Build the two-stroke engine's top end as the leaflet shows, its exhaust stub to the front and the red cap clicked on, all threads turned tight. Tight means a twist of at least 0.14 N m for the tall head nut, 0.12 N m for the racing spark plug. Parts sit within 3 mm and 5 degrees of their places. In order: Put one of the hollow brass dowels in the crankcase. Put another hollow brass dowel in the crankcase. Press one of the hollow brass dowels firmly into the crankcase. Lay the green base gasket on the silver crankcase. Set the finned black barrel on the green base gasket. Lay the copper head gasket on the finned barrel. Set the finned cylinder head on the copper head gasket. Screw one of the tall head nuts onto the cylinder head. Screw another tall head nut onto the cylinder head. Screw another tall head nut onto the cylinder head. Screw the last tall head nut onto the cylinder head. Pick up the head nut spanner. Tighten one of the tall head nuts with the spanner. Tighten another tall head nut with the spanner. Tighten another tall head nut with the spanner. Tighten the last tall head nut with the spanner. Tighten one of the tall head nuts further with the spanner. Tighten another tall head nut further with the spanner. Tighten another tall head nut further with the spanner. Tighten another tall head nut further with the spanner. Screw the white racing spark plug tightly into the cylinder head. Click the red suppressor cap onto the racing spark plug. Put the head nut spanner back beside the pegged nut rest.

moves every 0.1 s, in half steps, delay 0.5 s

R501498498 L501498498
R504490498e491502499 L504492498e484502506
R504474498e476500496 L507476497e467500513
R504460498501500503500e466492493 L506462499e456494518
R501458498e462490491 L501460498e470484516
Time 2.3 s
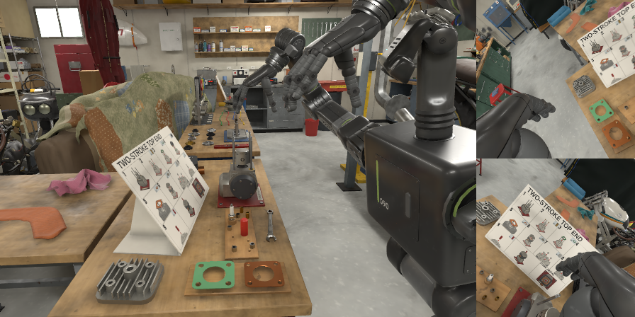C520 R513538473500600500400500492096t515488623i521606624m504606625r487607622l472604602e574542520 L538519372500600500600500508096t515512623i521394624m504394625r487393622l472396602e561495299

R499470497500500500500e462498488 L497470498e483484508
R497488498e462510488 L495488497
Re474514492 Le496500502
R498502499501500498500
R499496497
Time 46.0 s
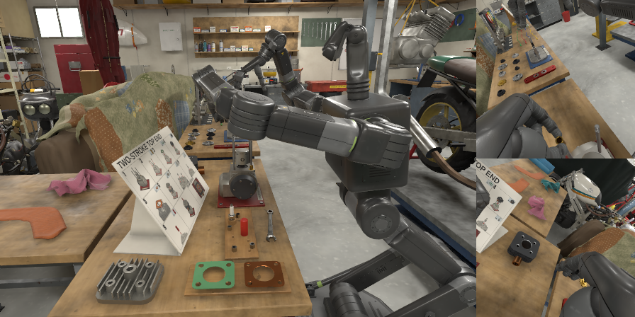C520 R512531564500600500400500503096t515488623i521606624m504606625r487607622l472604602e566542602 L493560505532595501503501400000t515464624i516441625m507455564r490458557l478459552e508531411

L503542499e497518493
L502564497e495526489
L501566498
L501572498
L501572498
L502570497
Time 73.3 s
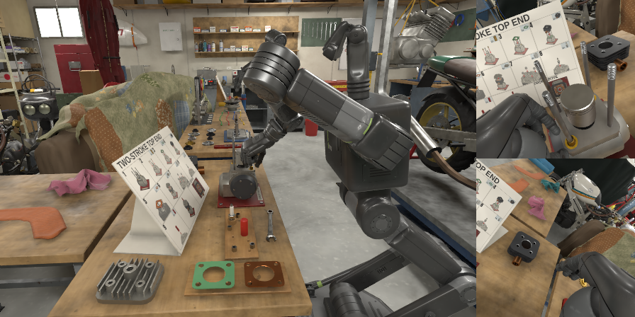C520 R512531564500600500400500503096t515488623i521606624m504606625r487607622l472604602e566542602 L511588484497595532600500508011t514471624i515434625m506457571r490459564l478460557e519507403

L502496494
hold
hold
hold
hold
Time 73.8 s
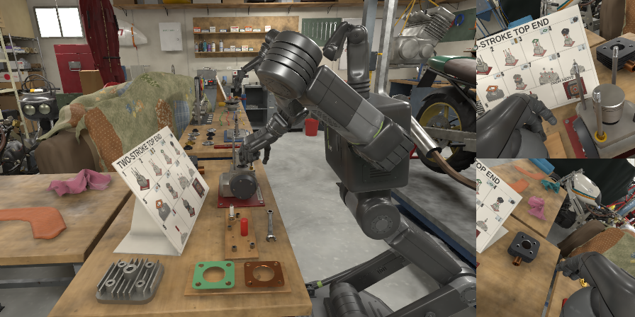C520 R512531563500600500400500503096t515488623i521606624m504606625r487607622l472604602e566542602 L512581471497595532600500508039t515490625i515416625m506457574r490460566l478460559e526504387

L491506474503512499500t500506500i500494500e510516454
L480514448504528501500t500511500i500489500e525540400
L466526411506544499500t500516500i500485500e550574343
L459532394507554497500t500516498i500485498e577588327
L459532397507554497500e588570361
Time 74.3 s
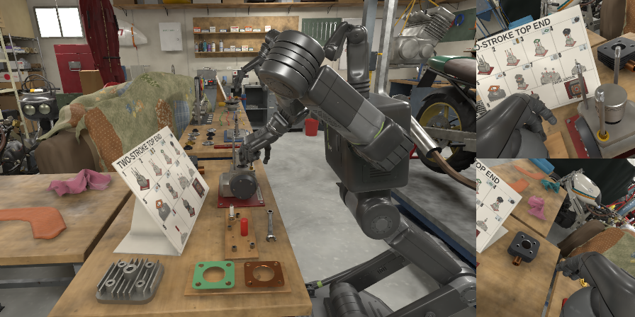C520 R512531564500600500400500503096t515488623i521606624m504606625r487607622l472604602e566542602 L512581471497595532600500508040t515491625i515416625m506457574r490460566l479461560e526504386

L465524413507548500500e581548403
L470520426506542502500
L471520432506538499500e549550446
L470520431504538498500e537566453
L470520431504538498500e527576460
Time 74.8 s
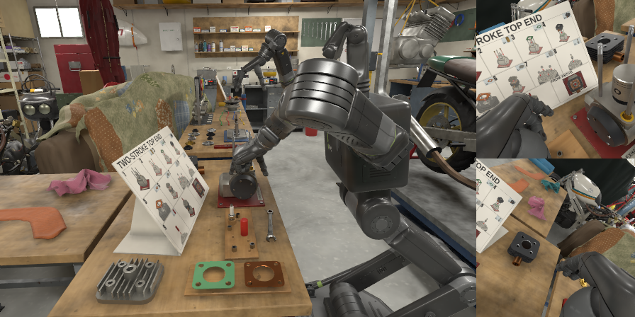C520 R512531563500600500400500503096t515488623i521606624m504606625r487607622l472604602e566542602 L506586455509593534598499479068t515510624i515397625m506457574r490460566l479461560e534515362

L470522426504540498500e520580468
L468524420504544498500e511582481
L463528409504552498500e497576491
L458532399505558496500
L455534389506564495500
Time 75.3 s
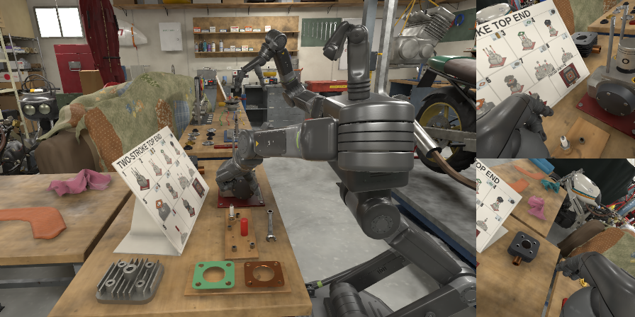C520 R512531564500600500400500503096t515488623i521606624m504606625r487607622l472604602e567542602 L499591438521592534586499449070t515512623i515398625m506457574r490460566l479461560e549528344

L453538385505566493500
L452536387505566493500
L453536392503562492500e412520565
L457536400502558494500e408520578
L466536416499550494500
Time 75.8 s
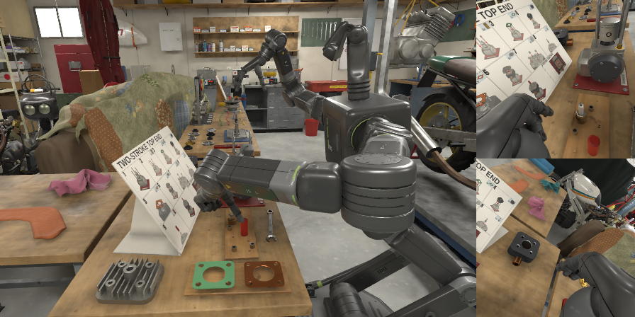C520 R512531563500600500400500503096t515488623i521606624m504606625r487607622l472604602e567542602 L490598416536590526560499420071t515512623i515398625m506457574r490460566l479461560e550545340

L480542445498534496500
L492546473497518498500
L498534492
hold
hold
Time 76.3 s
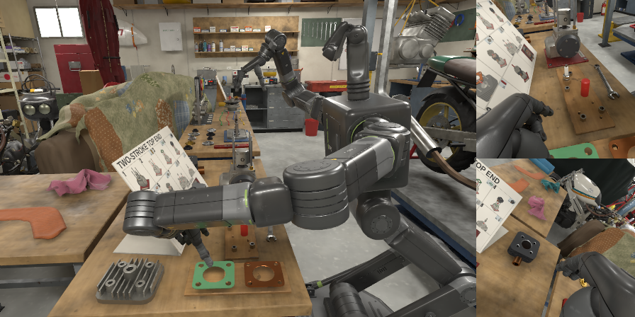C520 R512531563500600500400500503096t515488623i521606624m504606625r487607622l472604602e567542602 L480607390550586508514501401071t515512623i515397625m506457574r490460566l479461560e532552352

hold
hold
hold
hold
L500496500
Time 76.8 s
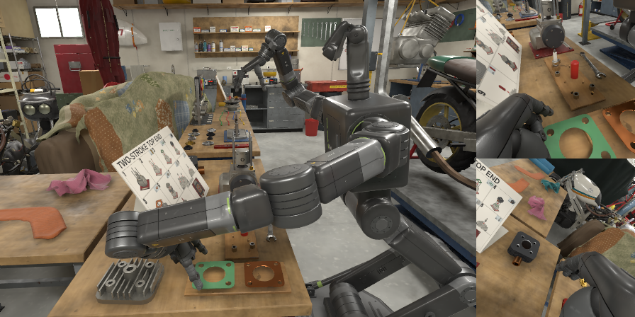C520 R512531563500600500400500503096t515488623i521606624m504606625r487607622l472604602e567542602 L478614385552585502503501400071t515512623i515397625m506457574r490460566l479461560e524557361

hold
hold
L502498501
hold
hold
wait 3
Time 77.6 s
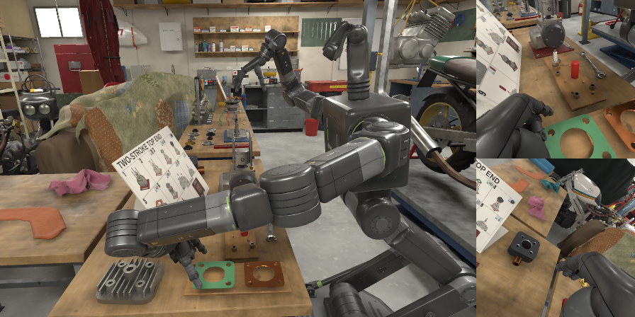C520 R512531563500600500400500503096t515488623i521606624m504606625r487607622l472604602e567542602 L478614385552586502503500400071t515512623i515397625m506457574r490460566l479461560e524557362

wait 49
L507512497
L509524497
L509532497
L506526499
L503514499499498502500
hold
hold
hold
hold
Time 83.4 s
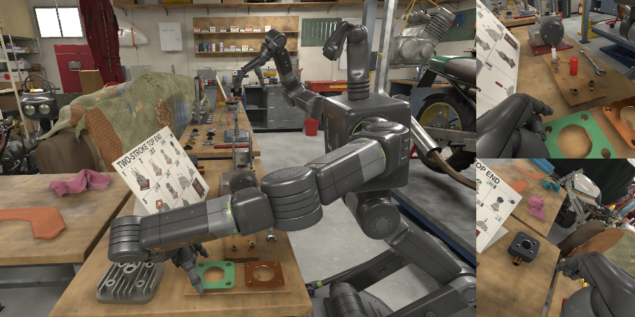C520 R512531563500600500400500503096t515488623i521606624m504606625r487607622l472604602e567542602 L479618385552585502503500400071t515512623i515396624m506457574r490460566l479461560e524559361

hold
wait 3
Lt500491502i500504501
Lt500490502i500505501
Lt500491501i500505500
Lt500498500i500497499
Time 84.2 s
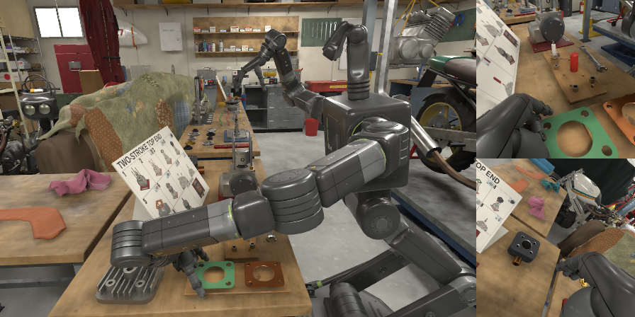C520 R512531563500600500400500503096t515488623i521606624m504606625r487607622l472604602e567542602 L479620385551586502504500400071t515512623i515396624m506457574r490460566l479461560e525560361

Lt500494501i500501500m500500499r500499499l500500499
Lt500492502i500503501m500500497r500500497l500500497
Lt500491502i500504501
Lm500500497r500500497l501500497
Lt500493501m500500497r500500497
Lt500495500i500506501m500500497l500500498
